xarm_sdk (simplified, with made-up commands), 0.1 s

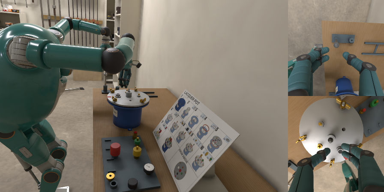R 473 -73 243, 1 0 -100, -53 -85 -1, 28, tips 0 -23 145, 12 21 146, -12 22 147. L 395 423 249, 1 0 -100, 100 -1 1, 34, tips 0 26 145, 12 -25 147, -12 -25 146. Base. Camera 296 -1024 561, 27 89 -37, 96 -26 9
right.set_servo_cartesian([473.4, -73.5, 242.6, -179.6, -0.4, -32.0])
right.set_gripper_position(188)
right.move_thumb(0.0, -23.2, 145.5)
right.move_index(11.5, 21.1, 146.2)
right.move_middle(-11.5, 22.4, 146.9)
left.set_servo_cartesian([395.3, 423.1, 248.6, 179.6, -0.1, 89.2])
left.set_gripper_position(230)
left.move_thumb(0.0, 26.1, 145.4)
left.move_index(11.5, -25.2, 146.8)
left.move_middle(-11.5, -25.1, 146.1)
base.move(0.0, 0.0, 0.0)

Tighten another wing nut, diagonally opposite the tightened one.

right.set_servo_cartesian([464.2, -64.9, 242.1, -179.9, -0.6, -7.4])
right.set_gripper_position(186)
right.move_thumb(0.0, -23.5, 145.5)
right.move_index(11.5, 20.8, 146.2)
right.move_middle(-11.5, 23.0, 147.1)
left.set_servo_cartesian([395.2, 423.4, 248.5, 179.6, -0.1, 89.2])
left.set_gripper_position(229)
left.move_thumb(0.0, 25.8, 145.5)
left.move_index(11.5, -25.4, 146.1)
left.move_middle(-11.5, -25.4, 146.2)
